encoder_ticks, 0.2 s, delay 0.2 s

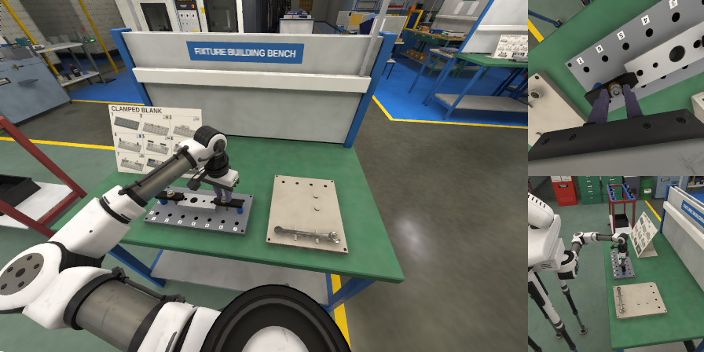R joints -87 90 79 119 -94 -99 163, 613 200 82, 0 0 -100, 26 96 1, 26. Torso joints 640. Base. Head 8 44. Camera 251 11 555, 71 10 -70, 14 -99 0
1058,3067,2952,3398,974,916,3906,26,640,0,0,2048,2139,2550

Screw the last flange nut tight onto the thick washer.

1055,3075,2959,3398,967,928,3670,31,641,0,0,2048,2139,2550
